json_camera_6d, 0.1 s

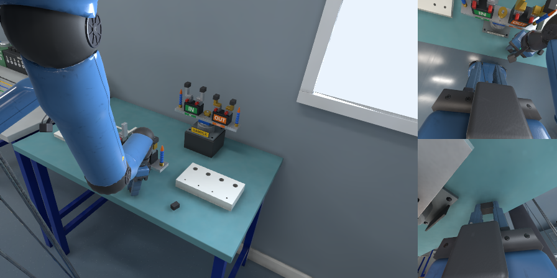R -283 188 1058, -27 86 43, 54 50 -68, 27. L -405 -14 911, 5 62 78, 89 32 -32, 30. Base. Camera 779, 10 -83 -55
{"right": {"position": [-0.283, 0.188, 1.058], "rotation": [0.798, -0.049, 0.600, 0.538, 0.504, -0.675], "gripper": 0.027}, "left": {"position": [-0.405, -0.014, 0.911], "rotation": [0.446, -0.713, 0.540, 0.893, 0.320, -0.316], "gripper": 0.030}, "base": [0.000, 0.000, 0.000]}

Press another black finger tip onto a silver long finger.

{"right": {"position": [-0.283, 0.188, 1.058], "rotation": [0.799, -0.049, 0.600, 0.538, 0.504, -0.675], "gripper": 0.000}, "left": {"position": [-0.405, -0.014, 0.911], "rotation": [0.446, -0.713, 0.540, 0.893, 0.320, -0.316], "gripper": 0.030}, "base": [0.000, 0.000, 0.000]}
